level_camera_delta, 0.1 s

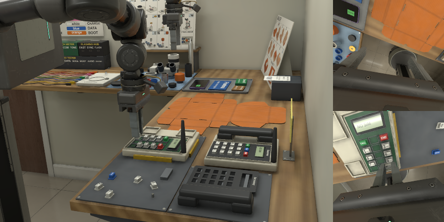R -97 370 955, 0 100 0, -30 -1 -95, 15. L 26 211 1456, 0 100 0, -15 0 -99, 110. Base. Camera 1240, -1 31 95, 100 5 0

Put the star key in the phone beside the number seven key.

R501506539500500500497 L500500500 B500500500
